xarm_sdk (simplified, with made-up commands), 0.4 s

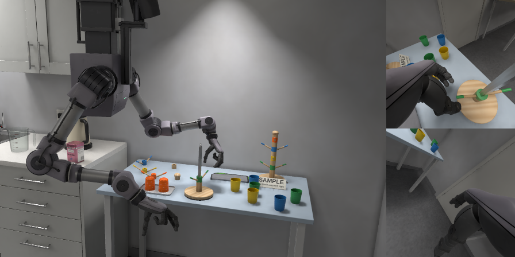R 303 -328 914, 17 -17 -97, 97 22 13, 96, tips 15 -12 123, 26 105 124, 5 106 125, -11 40 66, -27 37 59. L 487 343 961, -39 -26 -89, -89 37 28, 48, tips 15 -15 125, 23 -78 126, 5 -78 125, -11 -40 66, -27 -37 60. Base. Camera 469 -1487 1568, -5 97 -22, 100 5 3
right.set_servo_cartesian([302.7, -328.2, 914.4, 172.1, 11.5, 101.2])
right.set_gripper_position(850)
right.move_thumb(15.0, -12.3, 123.0)
right.move_index(25.9, 105.5, 124.4)
right.move_middle(5.0, 106.4, 125.3)
right.move_ring(-11.3, 40.1, 65.9)
right.move_little(-27.0, 37.3, 59.5)
left.set_servo_cartesian([486.7, 342.7, 961.3, 162.5, -21.8, -106.1])
left.set_gripper_position(428)
left.move_thumb(14.9, -14.9, 124.7)
left.move_index(23.3, -78.3, 125.5)
left.move_middle(5.0, -78.2, 125.2)
left.move_ring(-11.3, -40.2, 66.3)
left.move_little(-27.0, -37.5, 59.5)
base.move(0.0, 0.0, 0.0)

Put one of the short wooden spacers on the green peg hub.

right.set_servo_cartesian([302.6, -328.1, 914.4, 172.1, 11.6, 101.4])
right.move_thumb(15.0, -12.0, 123.1)
right.move_index(25.9, 105.4, 124.4)
right.move_ring(-11.2, 39.6, 66.4)
right.move_little(-26.9, 37.3, 59.4)
left.set_servo_cartesian([493.1, 391.6, 973.3, 151.8, -14.9, -78.0])
left.set_gripper_position(426)
left.move_thumb(15.0, -14.9, 124.7)
left.move_index(23.5, -78.3, 125.5)
left.move_middle(5.0, -78.0, 125.1)
left.move_little(-27.0, -37.5, 59.6)
base.move(0.0, 0.1, 0.0)
